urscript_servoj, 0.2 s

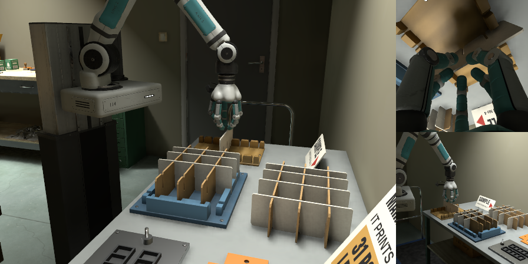R joints -27 22 120 0 39 11, 462 204 102, 0 0 -100, 96 28 0, 30, tips 0 -23 146, 22 -7 146, 14 19 147, -14 18 146, -22 -7 146. Torso joints 724. Base. Camera 1022 -809 416, -53 80 -28, 83 56 0
servoj([-0.4683, 0.3783, 2.0904, -0.0026, 0.6721, 0.1846])
rq_move(207)
set_thumb([0.000, -0.023, 0.146])
set_index([0.022, -0.007, 0.146])
set_middle([0.014, 0.019, 0.147])
set_ring([-0.014, 0.018, 0.146])
set_little([-0.022, -0.007, 0.146])
set_torso([0.724])
set_base([0.000, 0.000, 0.0000])

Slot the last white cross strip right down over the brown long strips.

servoj([-0.4687, 0.4177, 2.0879, -0.0015, 0.6345, 0.1830])
rq_move(206)
set_thumb([0.000, -0.024, 0.146])
set_index([0.023, -0.007, 0.146])
